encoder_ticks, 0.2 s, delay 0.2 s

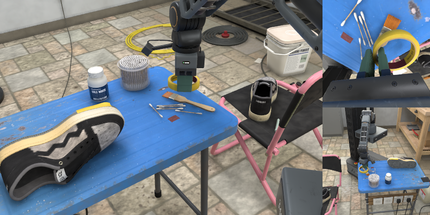R joints 56 62 67 5 54 -69, 391 -465 56, 3 7 -100, 18 -98 -7, 12. Torso joints 302. Camera 270 312 528, 19 -80 -57, -98 -21 -4
2683,2749,2806,2100,2666,1267,12,302

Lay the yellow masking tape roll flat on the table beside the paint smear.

2633,2735,2823,2087,2652,1185,9,302
